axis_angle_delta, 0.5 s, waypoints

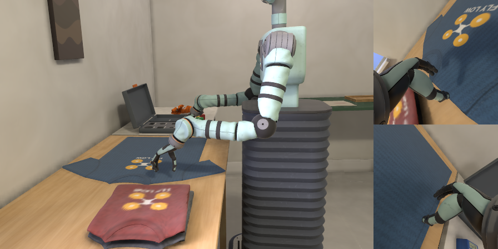R 477 -299 50, 0 0 -100, 100 0 0, 56, tips 13 7 105, 18 74 106, 4 76 105. L 467 303 50, -1 0 -100, -100 0 1, 57, tips 13 -6 104, 18 -74 106, 4 -76 105. Base. Camera 169 1519 517, 16 -96 -22, -99 -16 -3

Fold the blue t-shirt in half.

right position: -0.6 -1.3 -2.2; rotation: -0.54 -0.75 -0.38 0.1; gripper: 4.8; thumb: 0.0 0.0 0.0; index: 0.0 -0.2 0.0; middle: 0.0 -0.4 0.0
left position: 0.5 0.6 -2.2; rotation: -0.22 -0.95 0.21 0.3; gripper: 5.3; thumb: 0.0 0.0 0.0; index: 0.0 0.3 0.0; middle: 0.0 0.5 0.0
base: 0.0 0.0 0.0
